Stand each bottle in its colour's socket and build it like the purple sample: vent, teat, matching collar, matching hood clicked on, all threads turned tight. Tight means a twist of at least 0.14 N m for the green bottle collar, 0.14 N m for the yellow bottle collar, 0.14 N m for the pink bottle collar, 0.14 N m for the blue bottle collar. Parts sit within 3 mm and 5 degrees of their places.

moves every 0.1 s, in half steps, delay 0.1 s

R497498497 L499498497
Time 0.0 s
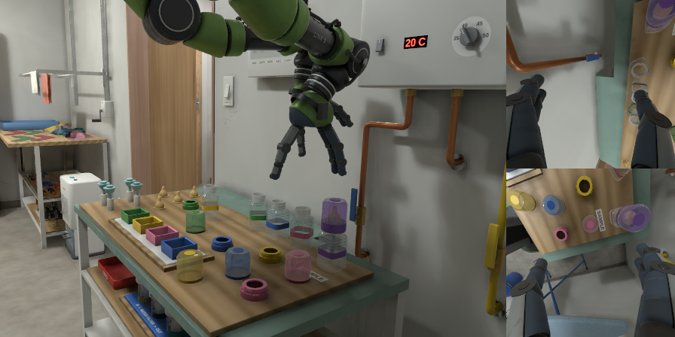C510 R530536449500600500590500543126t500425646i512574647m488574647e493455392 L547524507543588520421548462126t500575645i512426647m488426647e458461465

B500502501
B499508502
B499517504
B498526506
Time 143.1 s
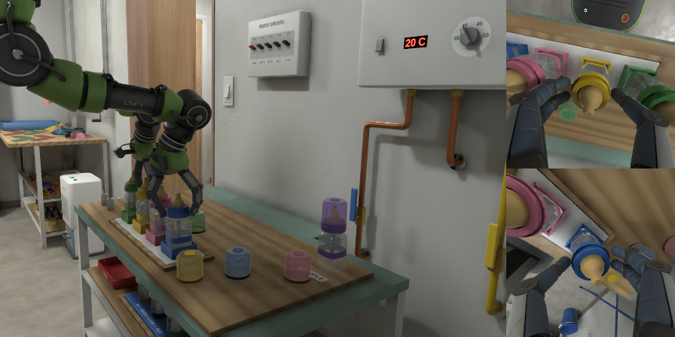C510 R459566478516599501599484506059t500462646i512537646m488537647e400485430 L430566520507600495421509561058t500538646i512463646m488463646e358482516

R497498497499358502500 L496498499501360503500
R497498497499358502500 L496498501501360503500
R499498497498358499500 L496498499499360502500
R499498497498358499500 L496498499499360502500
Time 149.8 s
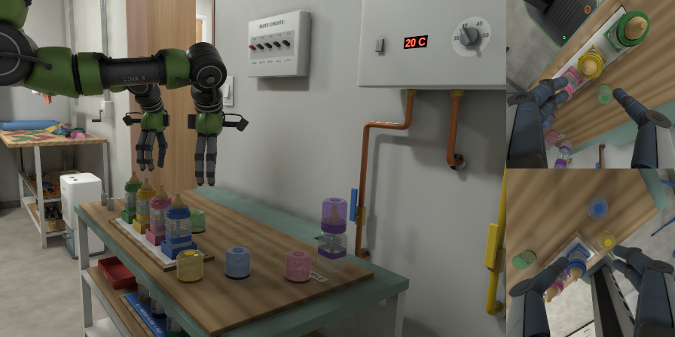C510 R482544466500600495506495400064t500459645i512540646m488540647e402485429 L436546521500600493501507600065t500542646i512459647m488460646e352483516

R571516455508450501500 L558494509497362490500
R548518470506462500500 L583498512492364480500
R527516484504474501500 L593502513490366473500
R511512493 L590502514486366474500
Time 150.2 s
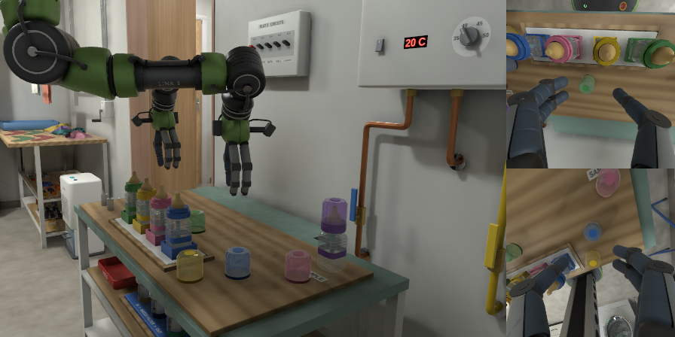C510 R494547459500600500533500406064t500459645i512540646m488540647e415484430 L447546522512599495432512573065t500542646i512459647m488460646e368479516

R501504496500492500500 L571502514484366480500
R496502499 L553500512481366489500
L528498510481366500500
L511494510480366510500
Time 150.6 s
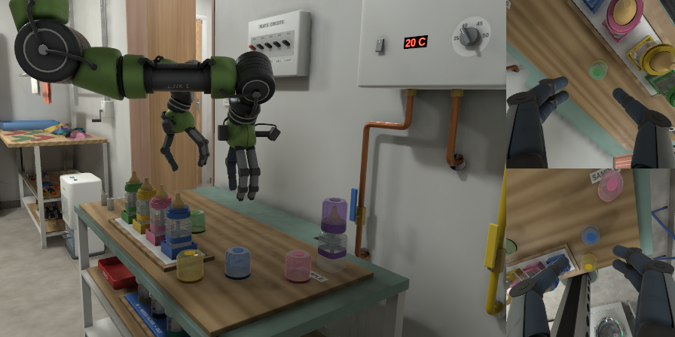C510 R495548458500600500537500407064t500459645i512540646m488540647e416484430 L459546524524597500403524507065t500542646i512459647m488460646e378474520

L489492507480366521500
L475490506479366529500
L473490505481366530500
L479492505485366525500
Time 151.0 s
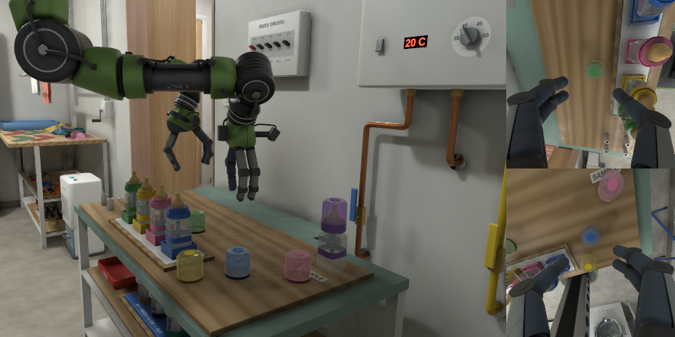C510 R495548458500600500538500407064t500459645i512540646m488540647e416484430 L458545525512599504423512437065t500542646i512459647m488460646e380472524

L496496505488364517500
L511500506491362507500
L520504505493360502500
L521506505496360501500
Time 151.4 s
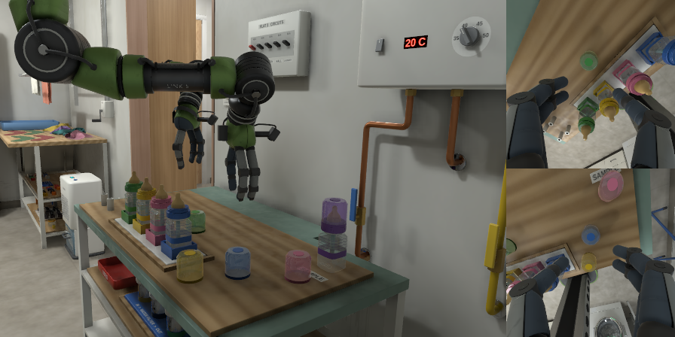C510 R495548458500600500537500407064t500459645i512540646m488540647e416484430 L458545526500600502487502401065t500542646i512459647m488460646e375475526

L520508505496368499500
L516508503496382499500
L510508501497404497500
L506508500499428497500
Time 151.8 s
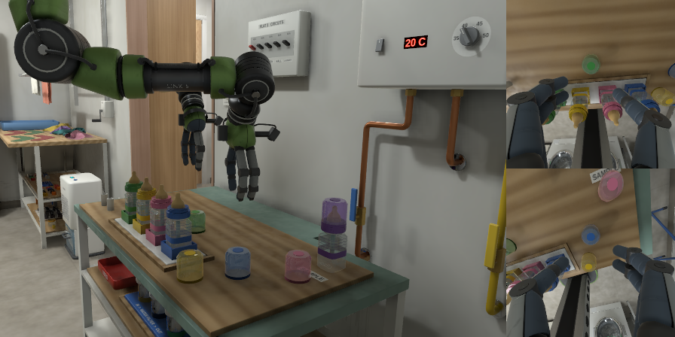C510 R495548458500600500537500407064t500459645i512540646m488540647e416484430 L462547527499600500555501417065t500542646i512459647m488460646e368479524

L502506501501454498500
L500502500501474498500
hold
hold
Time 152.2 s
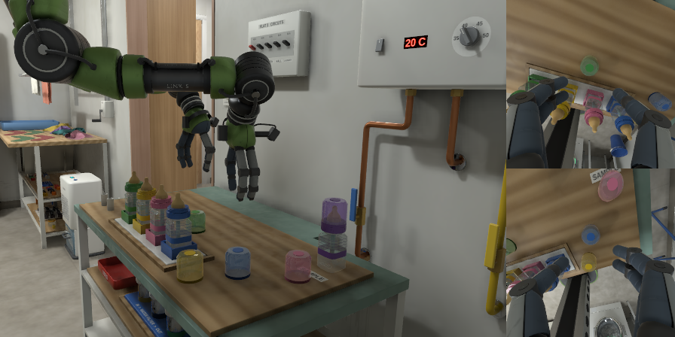C510 R495548458500600500537500407064t500459645i512540646m488540647e416483430 L463548527500600500575500434065t500542646i512459647m488460646e365480523

hold
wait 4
R497496501 L497498503
hold
hold
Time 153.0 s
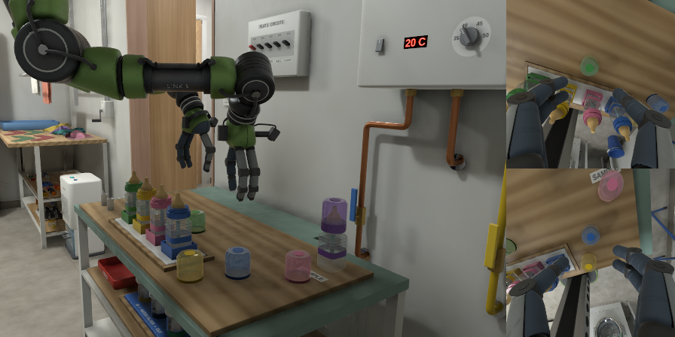C510 R495548458500600500537500407064t500459645i512540646m488540647e416483430 L462548527500600500576500435065t500542646i512459647m488460646e364480523

hold
hold
R497502501 L496502499
R497514501e500514500 L496514499e502514501
R497530501e500530500 L496530499e502530501
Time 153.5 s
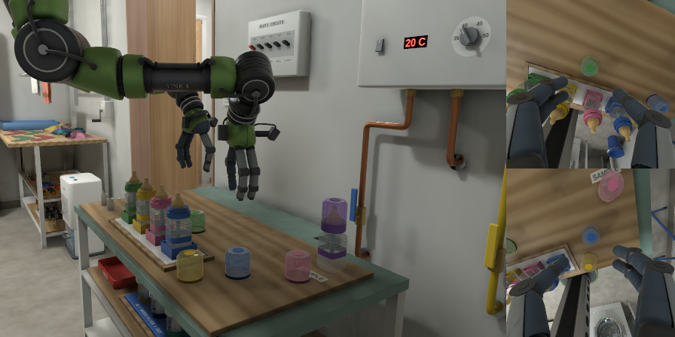C510 R495548458500600500537500407064t500459645i512540646m488540647e416484430 L462548527500600500576500435065t500542646i512459647m488460646e364480523

R496548499e500546500 L497548501e502546501
R498562499e502554501 L497562501e504552501
R498564499e502556501 L497566501e504556501
R498562499e502556501 L498564499500498500500e504556501
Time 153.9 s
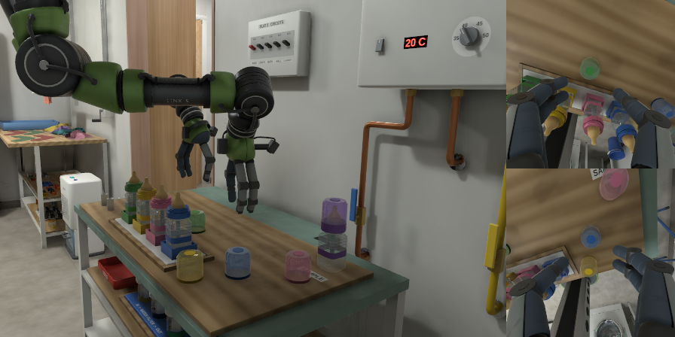C510 R495557458500600500538500407064t500459645i512540646m488540647e416492430 L462557527500600500576500435065t500542646i512459647m488460646e365488523

R497556501e502556501 L498556499e502556501
R497554501e500556500 L498554499e502556501
R497554501e502556501 L498554499e502556501
R498552499e502556501 L497554501e502556501
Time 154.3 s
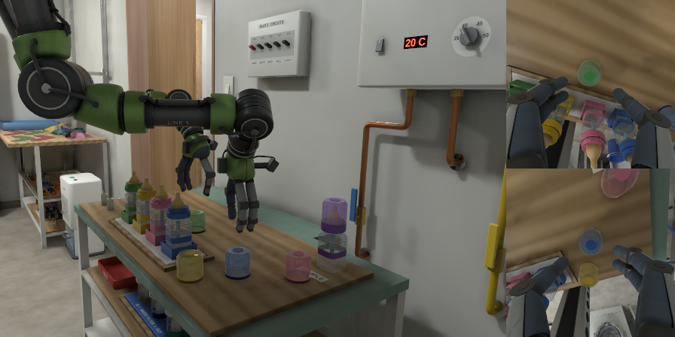C510 R495567458500600500537500407064t500459645i512540646m488540647e416501430 L462567527500600500577500436065t500542646i512459647m488460646e365497523

R498548499e500556500 L497548501e500556500
R498536499e500552500 L497536501e500552500
R497522501
hold
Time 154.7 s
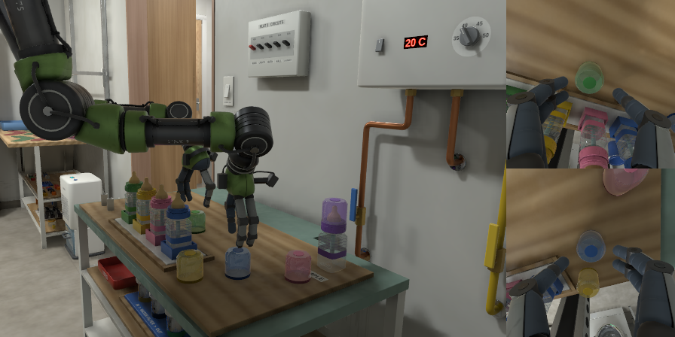C510 R495574458500600500537500407064t500459645i512540646m488540647e416509430 L462574527500600500577500436065t500542646i512459647m488460646e364505523

L498502499
R496500499
hold
hold
R498502499 L497504501
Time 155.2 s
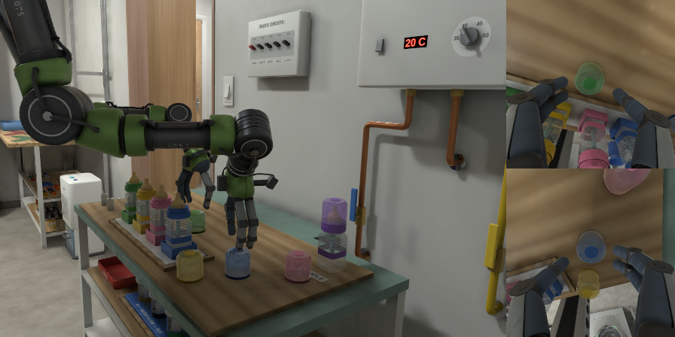C510 R495574458500600500537500407064t500459645i512540646m488540647e416510430 L462574527500600500577500436065t500542646i512459647m488460646e364506523

R498524499500502500500 L496524501
R498546499 L496546501
R498556499 L496558501
R498554499 L497556501
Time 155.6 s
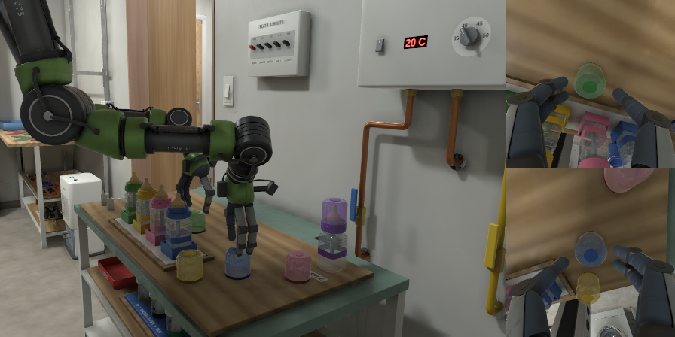C510 R495580458500600500537500407064t500459645i512540646m488540647e417509430 L462580527500600500576500436065t500542646i512459647m488460646e365505523

R498540499 L497542501
R497528501t500504500i500496500m500496500 L497528501t500496500i500504500m500504500
R497516501t500505500i500495500m500495500 Lt500495500i500505500m500505500
Ri500495500m500495500 L498508499i500505500
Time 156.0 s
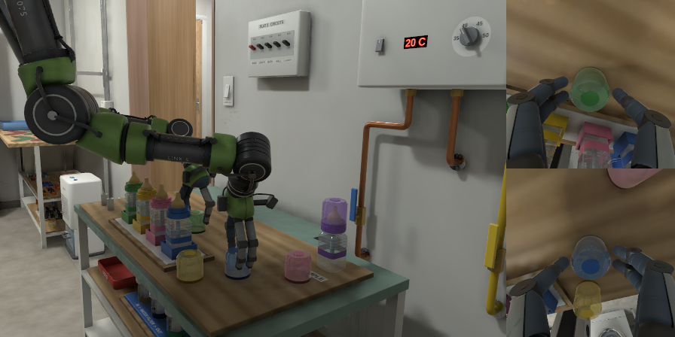C510 R495585458500600500537500407059t500462645i512538647m488538647e418509431 L462586527500600500577500436060t500539646i512462647m488462646e367505524

Rt500505500i500495500m500495500 Lt500495500i500505500m500505500
R498500499t500505500i500495500m500495500 Lt500495500i500505500m500505500
Rt500505500i500495500m500495500 Lt500495500i500505500m500505500
Rt500500501i500495500m500499500 Lt500495500i500505500m500505500
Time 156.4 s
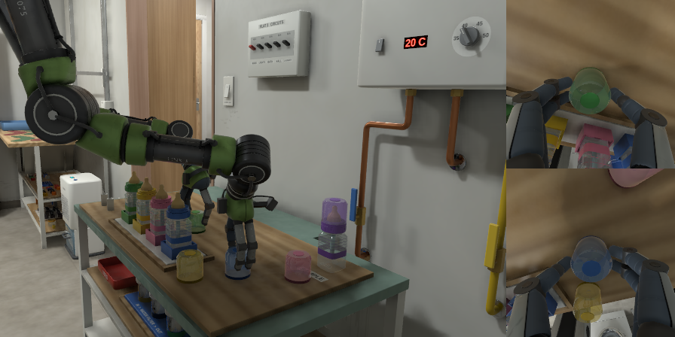C510 R495586458500600500537500407050t500466645i512533647m488533647e418509431 L462586527500600500577500436050t500534646i512467647m488467646e367505524

Rt500502500i500499500m500498500 Lt500498500i500501500m500501500
Rt500506499i500497499m500496499 Lt500495499i500503500m500503500
R496484501t500509498i500496499m500494499 L496486501t500492498i500505499m500505499
R496458501i500495499 L496462501i500506499
R492424504t500508499i500494499m500493499 L493430502t500492499i500507499m500507499
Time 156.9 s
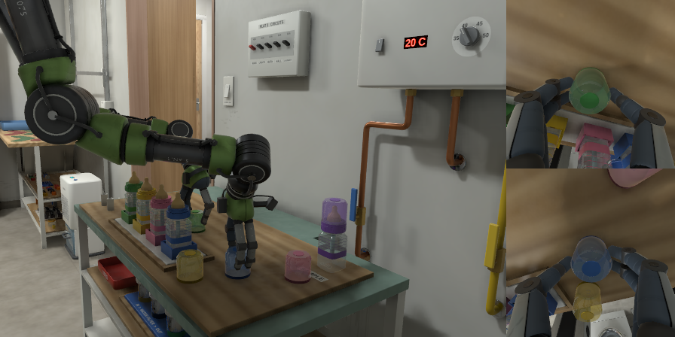C510 R495584458500600500537500407048t500468645i512532646m488533647e417509431 L462584527500600500576500436048t500532645i512468647m488468647e366505524

R482392509i500493499 L484400505500496500500t500492499
R469374517 L468384508500492500500
R453368526500502500500 L451380513500488500500
R437372535 L435384516500488500500
